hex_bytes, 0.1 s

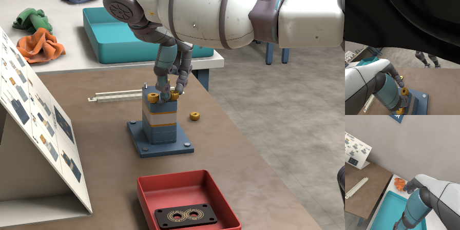R 56 141 1795, 0 100 0, -99 0 -13, 119, tips 21 -14 152, 30 130 154, 6 130 155. L 5 450 1160, 0 100 0, -56 0 -83, 15, tips 21 -32 153, 23 -80 154, 9 -54 80. Camera 585, 0 40 92, 100 -1 0

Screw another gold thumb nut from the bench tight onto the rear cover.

7FF7FF8008008008010008008008008008008008008008007FF7FF8007FC7FC657E14800800800800800800800800800
